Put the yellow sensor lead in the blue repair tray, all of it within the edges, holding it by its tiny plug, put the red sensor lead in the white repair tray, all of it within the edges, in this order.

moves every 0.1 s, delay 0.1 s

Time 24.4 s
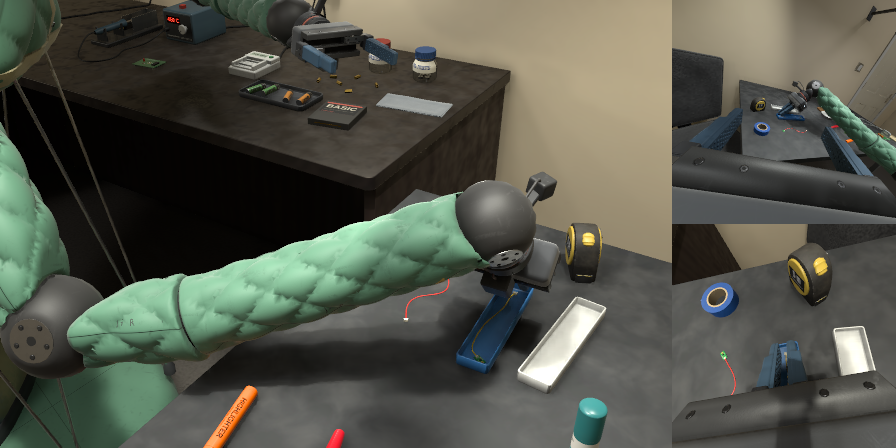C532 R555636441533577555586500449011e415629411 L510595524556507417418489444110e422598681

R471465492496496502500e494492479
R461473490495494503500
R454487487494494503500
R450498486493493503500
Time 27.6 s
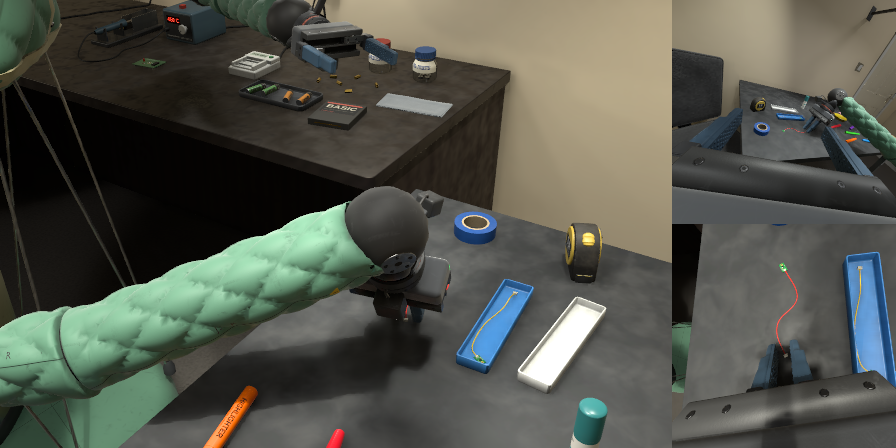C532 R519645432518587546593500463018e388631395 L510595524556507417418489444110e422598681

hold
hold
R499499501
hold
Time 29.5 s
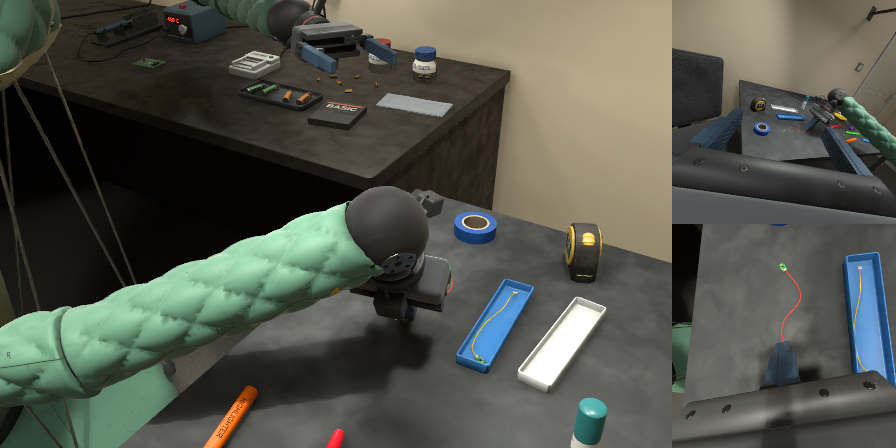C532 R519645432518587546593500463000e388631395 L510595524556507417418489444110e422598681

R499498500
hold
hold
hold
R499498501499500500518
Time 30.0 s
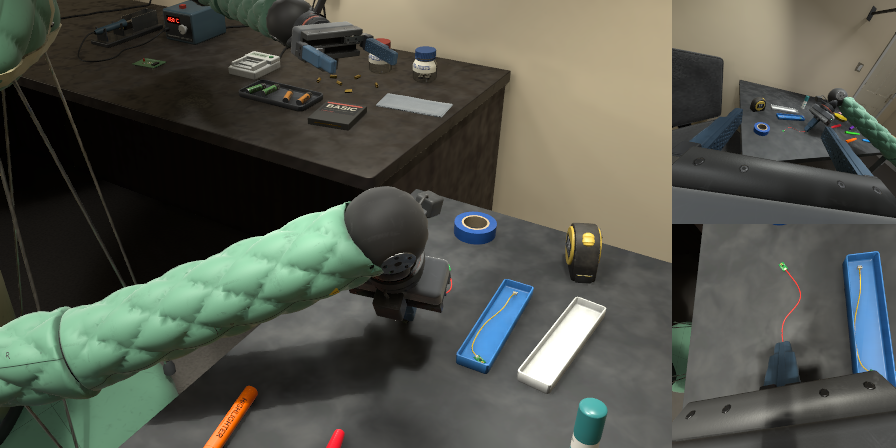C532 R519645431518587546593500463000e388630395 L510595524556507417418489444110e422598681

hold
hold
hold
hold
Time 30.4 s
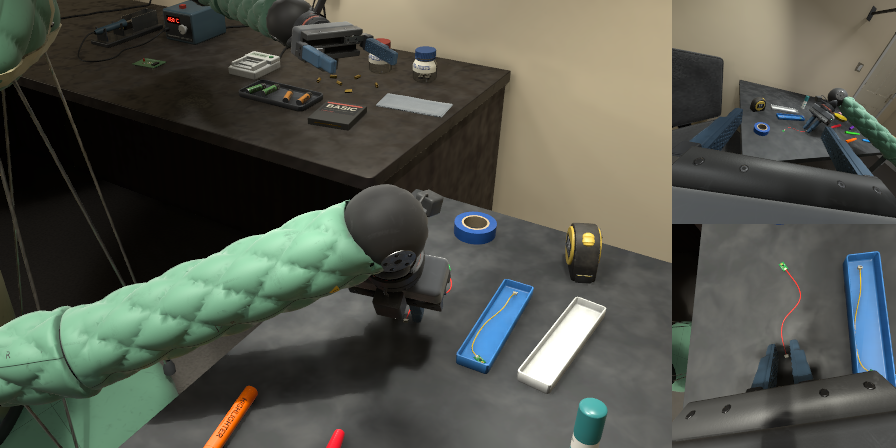C532 R519645432518587545593500463018e388630395 L510595524556507417418489444110e422598681

R499497500500498499500
R499493500500495499500
R498492499500492500500
R498493499500490500500
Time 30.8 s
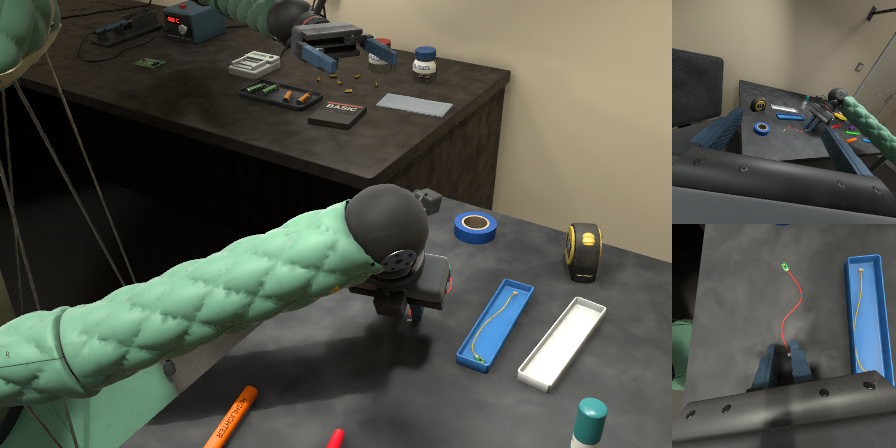C532 R519644431516587546595500468018e389629393 L510595524556507417418489444110e422598681

R498495499500490500500
R498496500500492500500
hold
R499498500500498500500
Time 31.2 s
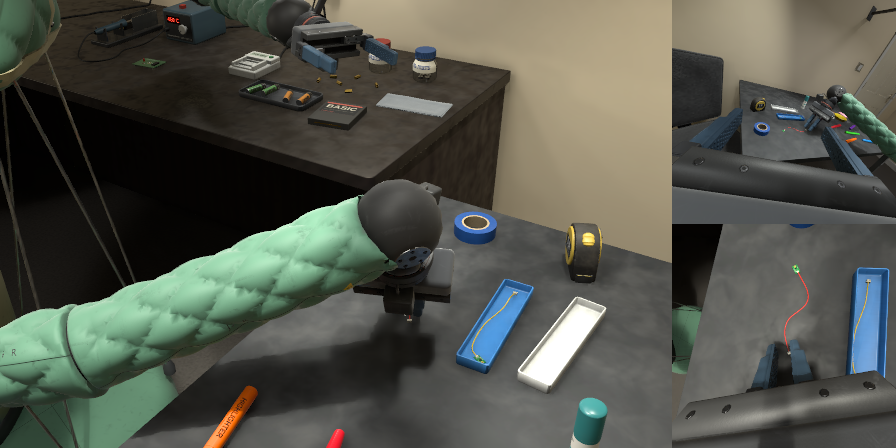C532 R519643431510587548598500480018e392627391 L510595523556507417418489444110e422598681

hold
hold
hold
R499499501500499500500
R500501500500497500500
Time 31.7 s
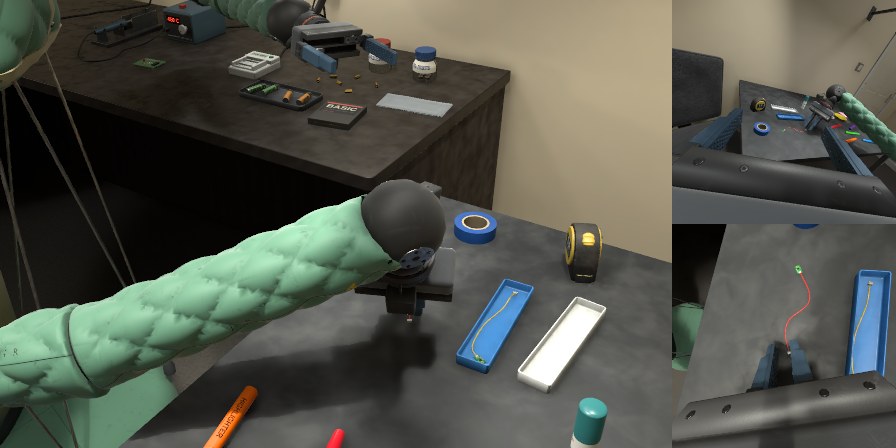C532 R519643431509587548598500481018e392627391 L510595524556507417418489444110e422598681

R501503500500496500500
R502503499500495500500
R501503500
R500501500
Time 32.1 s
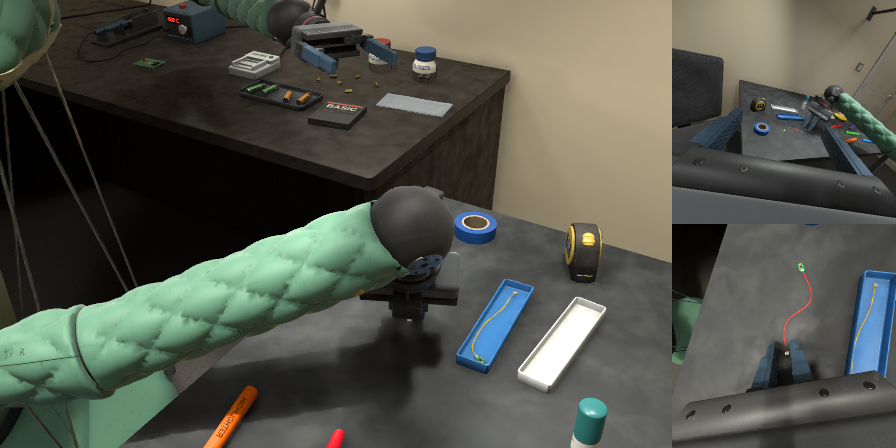C532 R520644431506587549599500487018e394626391 L510595523556507417418489444110e422598681

R499501500
R499500500
R500501500
R500501501
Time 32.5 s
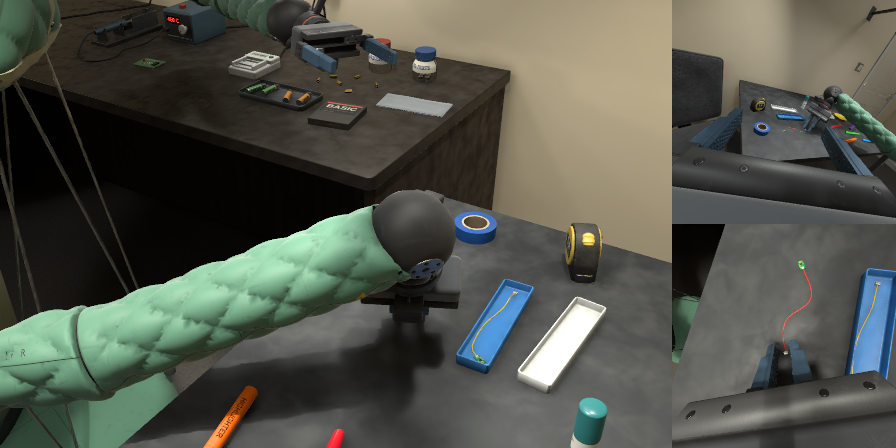C532 R520645430507587549599500487018e393626391 L510595524556507417418489444110e422598681

R499498501
hold
hold
hold
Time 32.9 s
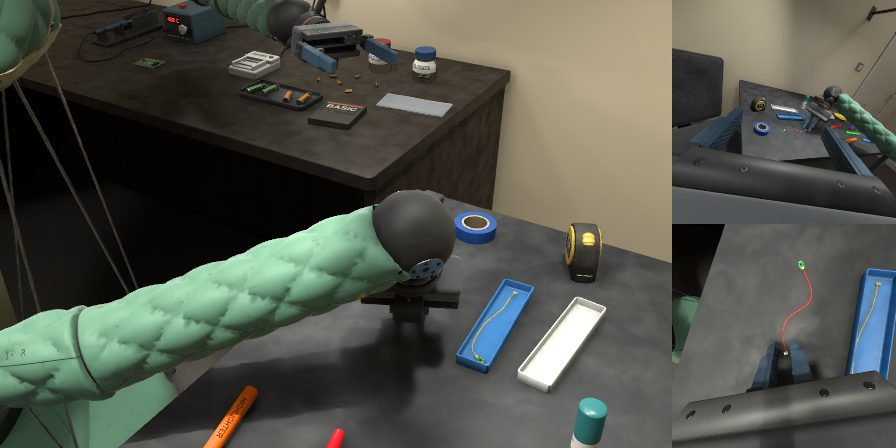C532 R520645431506587549599500487018e393626391 L510595523556507417418489444110e422598681

hold
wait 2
R500498500500499500482
hold
R499498500500500500500
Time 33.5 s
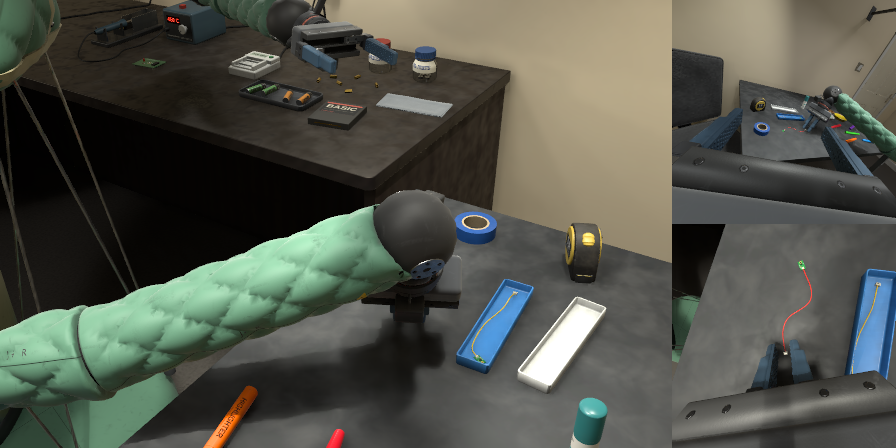C532 R520645430506587549599500488018e394626391 L510595524556507417418489444110e422598681

hold
R499498501
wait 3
R499497501
R500494501
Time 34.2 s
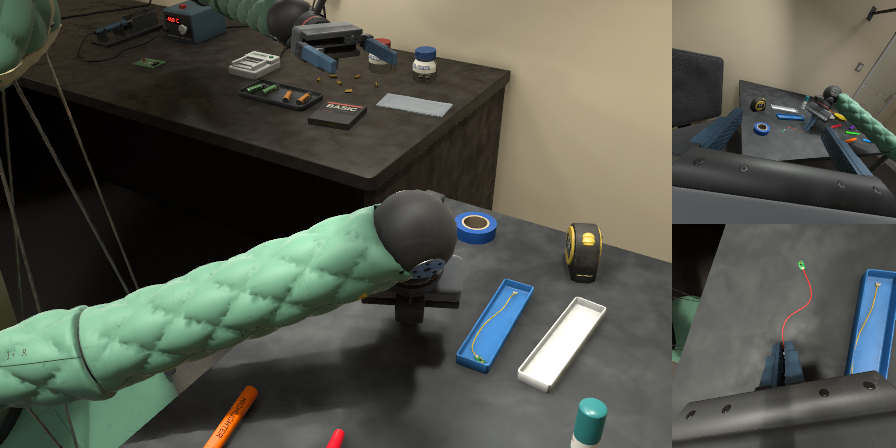C532 R520645431506587549599500487005e394626391 L510595523556507417418489444110e422598681

R500489502
R501484503
R503477506
R505471508500501500500
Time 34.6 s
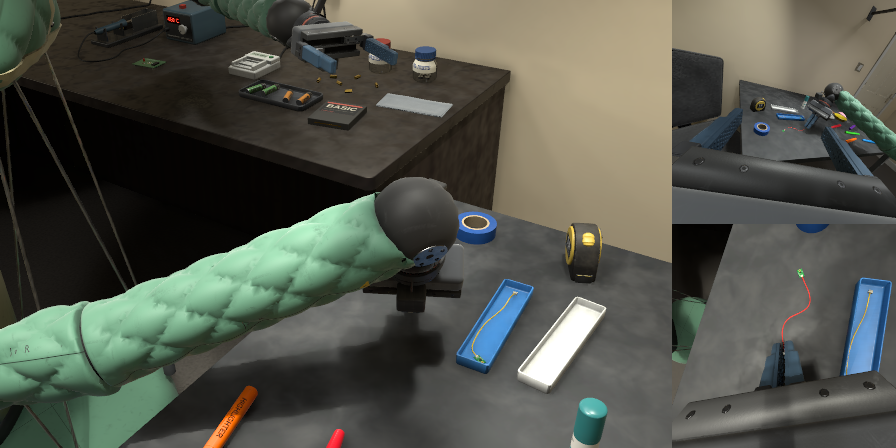C532 R521639432506587549599500487005e396625391 L510595523556507417418489444110e422598681

R507466511e521491498
R510461513500501500500e525481489
R515458514500501500500e530479491
R519458514501502500500e534477492
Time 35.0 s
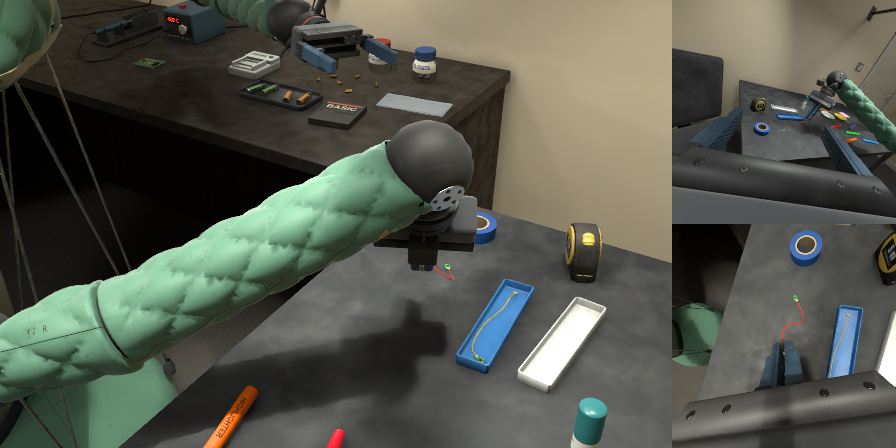C532 R525624436507587548599500485005e405619387 L510595523556507417418489444110e422598681

R524461512501502500500e537475492
R529464507500502500500e538476498
R533471501500502499500
R538476495500502499500
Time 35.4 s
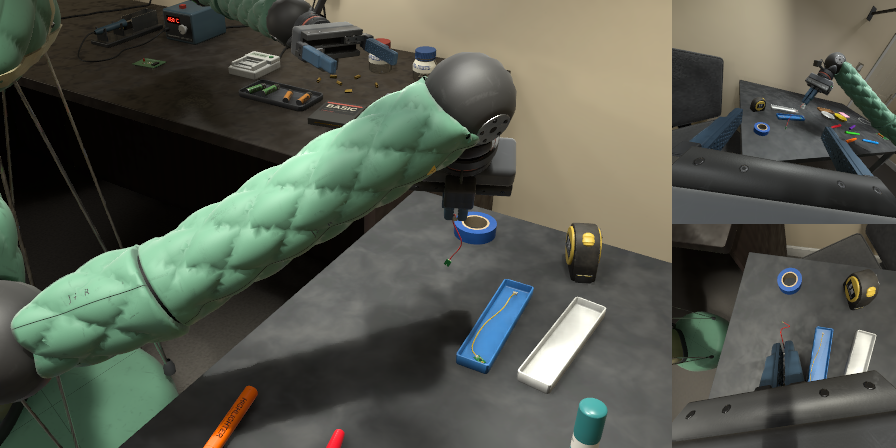C532 R537610439508587549599500483005e419610386 L510595523556507417418489444110e422598681

R540484488500502500500
R543488483500502500500
R541494480500502499500
R539496479499502499500
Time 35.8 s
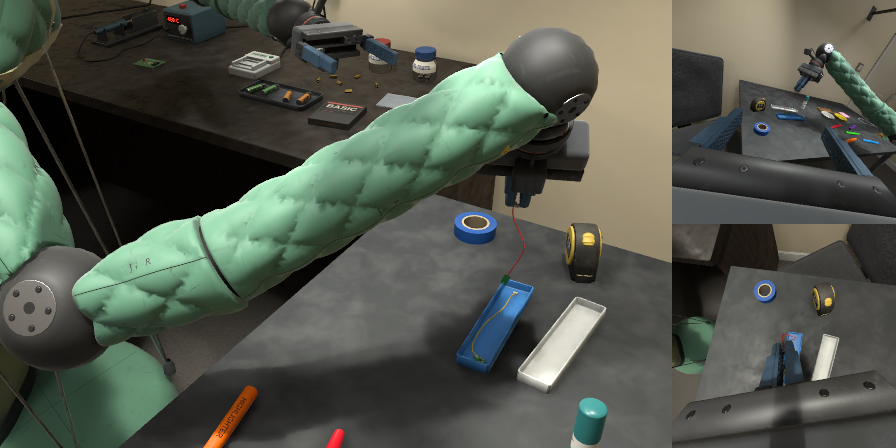C532 R557606431509587549598501480005e432603389 L510595524556507417418489444110e422598681

R534498481499502499500
R529499484
R523500487
R516499490
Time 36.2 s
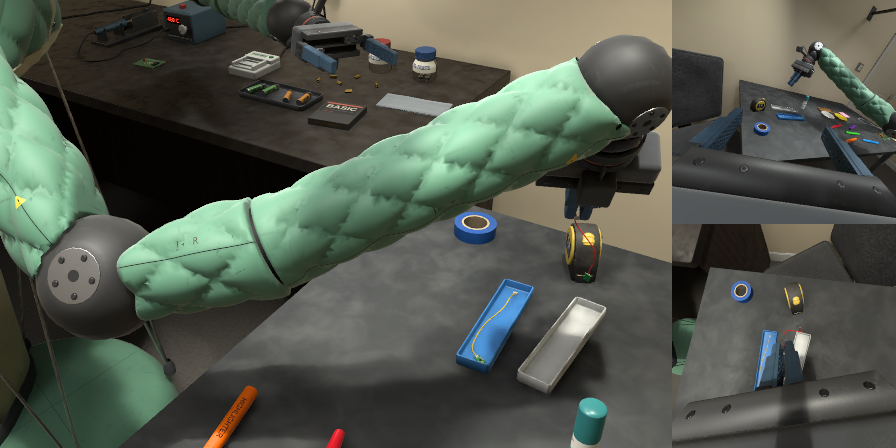C532 R568606425510587549598500479005e441597392 L510595524556507417418489444110e422598681

R509499494500501500500
R504499497
R501499500
hold
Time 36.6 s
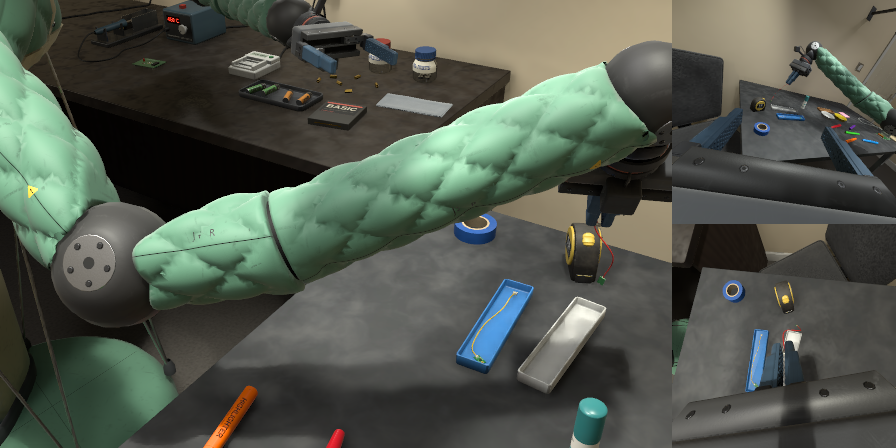C532 R571607423510587549598501478005e443595393 L510595523556507417418489444110e422598681

R499498501
hold
hold
hold
